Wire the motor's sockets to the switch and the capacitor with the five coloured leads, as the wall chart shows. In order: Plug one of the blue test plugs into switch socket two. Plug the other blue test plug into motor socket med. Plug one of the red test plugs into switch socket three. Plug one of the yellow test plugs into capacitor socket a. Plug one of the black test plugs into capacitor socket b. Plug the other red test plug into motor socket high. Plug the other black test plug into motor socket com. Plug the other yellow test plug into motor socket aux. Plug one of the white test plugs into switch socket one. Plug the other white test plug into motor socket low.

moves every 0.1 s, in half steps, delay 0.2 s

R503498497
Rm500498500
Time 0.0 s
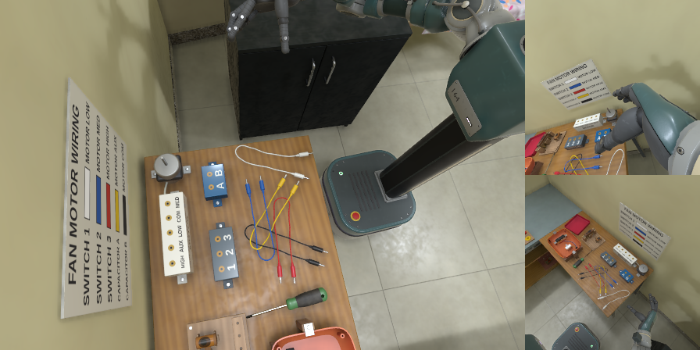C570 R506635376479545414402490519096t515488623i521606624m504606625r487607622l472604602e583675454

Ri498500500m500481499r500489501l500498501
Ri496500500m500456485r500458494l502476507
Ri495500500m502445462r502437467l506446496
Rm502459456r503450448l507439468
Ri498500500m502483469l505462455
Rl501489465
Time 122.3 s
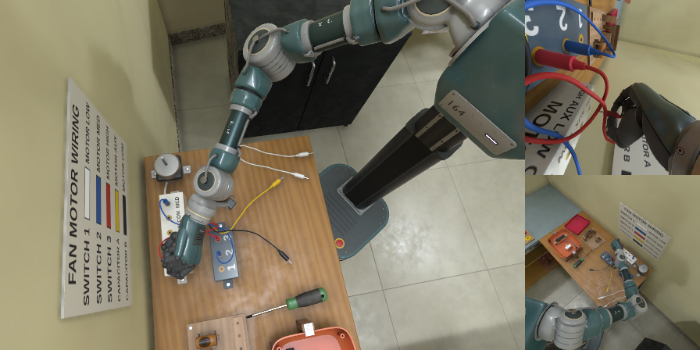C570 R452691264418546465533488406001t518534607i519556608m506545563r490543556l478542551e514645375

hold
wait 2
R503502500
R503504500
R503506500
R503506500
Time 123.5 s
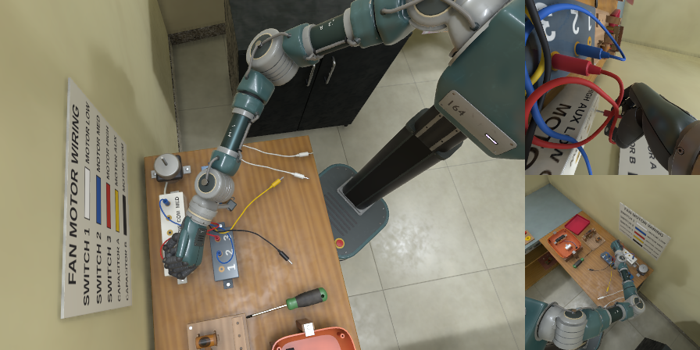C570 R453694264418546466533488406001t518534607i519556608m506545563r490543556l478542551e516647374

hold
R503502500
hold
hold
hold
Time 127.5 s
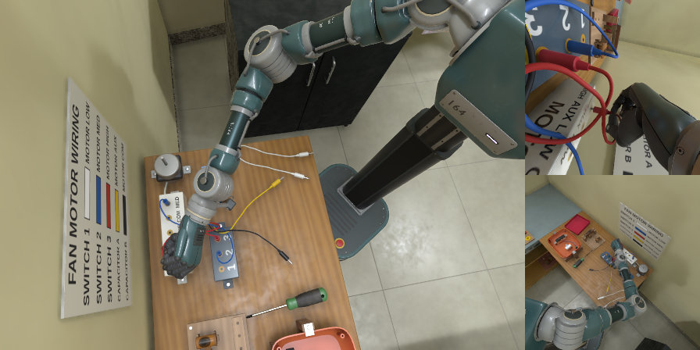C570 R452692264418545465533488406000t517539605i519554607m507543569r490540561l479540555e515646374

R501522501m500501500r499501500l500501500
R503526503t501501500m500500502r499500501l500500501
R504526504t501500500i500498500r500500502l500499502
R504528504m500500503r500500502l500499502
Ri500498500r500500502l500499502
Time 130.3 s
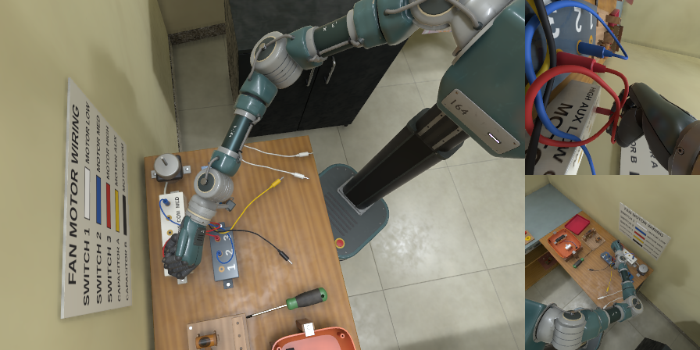C570 R452695264418545464533487407000t516539605i519556607m507545563r490543556l478542551e517649372

R500538506
R500536506t502505498i501492498m500499501
R500524506t503512493i503486493m500499502r500499501l501499501
R500512506t504520487i504479487
R500500506t505521485i505478485l501500500
R501494504m500501499r500501499
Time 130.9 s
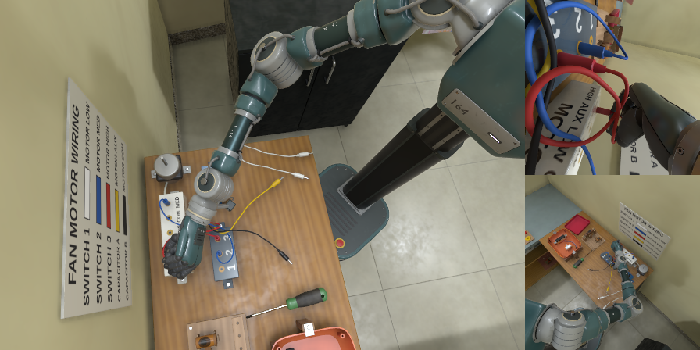C570 R452695264418545465533487407000t516539605i519556607m507544564r490543557l478542551e517649373

R501492504t505521485
Ri505479485l500500499
Rm500500499r500500499
hold
R504498502
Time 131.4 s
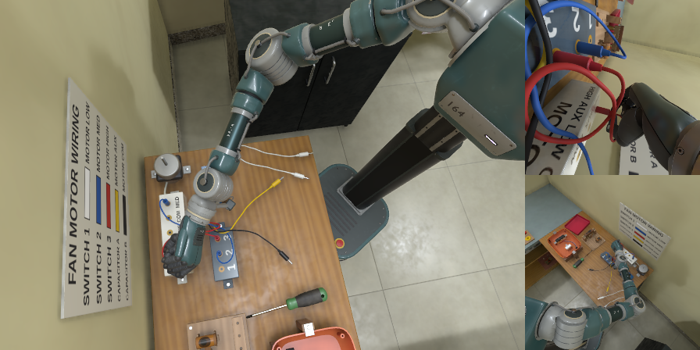C570 R452694264418546465533488406000t517540606i519554607m507545563r490543557l478542551e516647374

hold
Rt505522484i505478484
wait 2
R500496503t504517488i504483488m500500502r500500501l500500501
Rt502505496i501496495m499499506r500500504l501497503
R500496506t501493501i499508500m500497508r500499506l501498505
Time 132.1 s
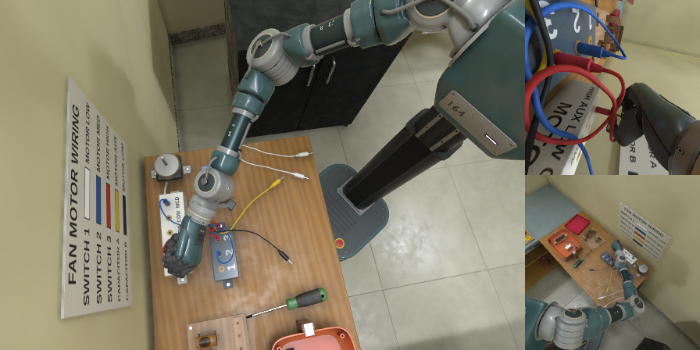C570 R452694264418546465533488406000t517540606i519554608m507545563r490543556l478542551e517647374

Rt501489500i499511500m500499504r500498508l501498507
R500496503t500488501i498510501m500498504
Rt500491501m500501505r500498503
Ri500501500r500499501l500500501
Ri500499500r500500501
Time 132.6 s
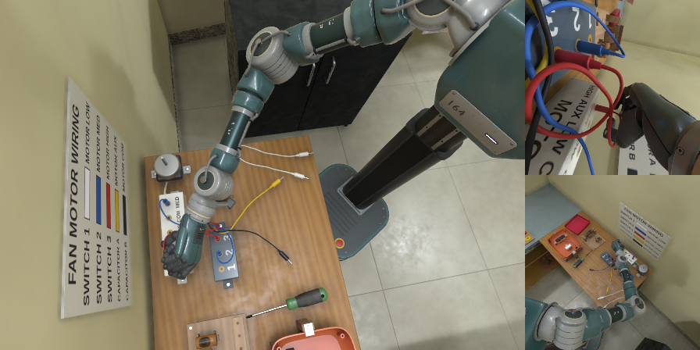C570 R452694265418546466533488406009t518529606i517565608m507542571r490541565l479539559e516647375

Rt500499500
Ri500499500
R503500500t500501500
hold
R507496502t500501500
R511488503t500501499
R520476506t499501499
R526464511t499501500
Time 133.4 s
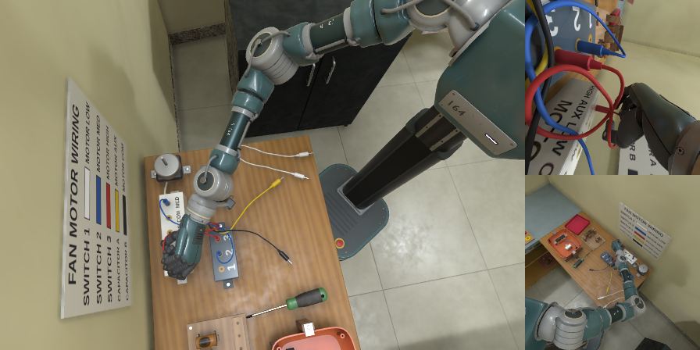C570 R452694265418546466533488406011t518528607i517565608m507544575r490540566l479539559e516647375

R532448511497502494500
R531436510496504490500t500501500
R532432508494506481500
R537436507493510474500
R548448505491512467500
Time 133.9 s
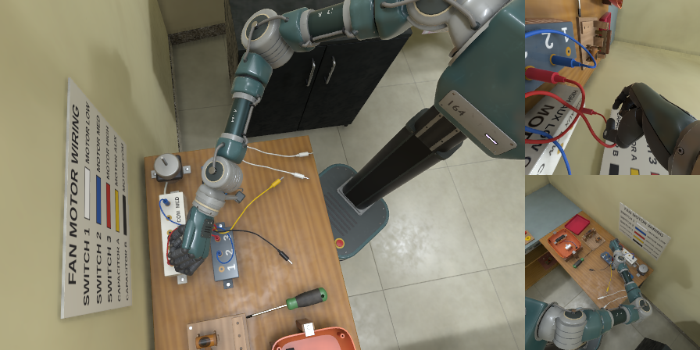C570 R459681268420549466530485406009t517530606i517565608m507544575r490540566l479539559e511637383

R561462504492512464500
R569476504490512463500
R575482505490514463500
R576490506492514464500
R576494506492514464500
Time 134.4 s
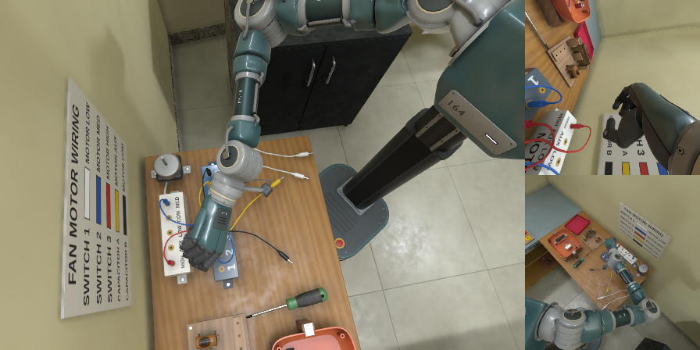C570 R472672269433567469515471405009t517530606i517565608m507544575r490540566l479539559e510632388

R578496505492514464500
R578496505492514464500
R576496506494514464500e511512506
R576498506494514464500e511514503
R576500506494514464500e514520503
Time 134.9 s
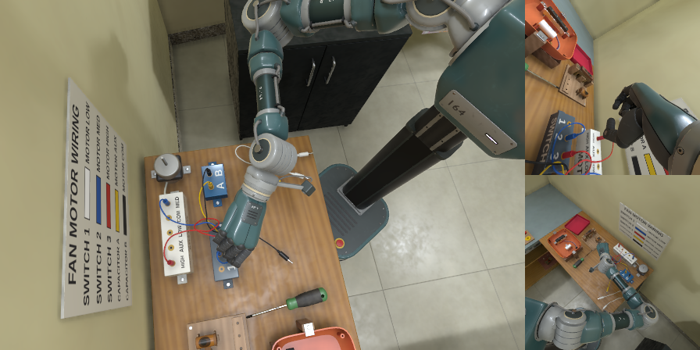C570 R493671271455584470491462408009t517530606i517565608m507544575r490540566l479539559e514637390

R576504506496514463500e518524502
R573512506496514463500e523526501
R569524504496514463500e527530503
R559538505496516463500e529530505
R548550505497516464500
